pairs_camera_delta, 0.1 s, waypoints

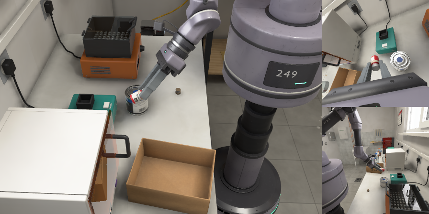R -48 -44 899, -61 74 27, -16 -46 87, 27. Camera 725, 0 -72 -69

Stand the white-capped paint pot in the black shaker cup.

position x=-14 y=-11 z=-7 rotation rx=-2.8 ry=+12.5 rz=+3.3 grip=-27
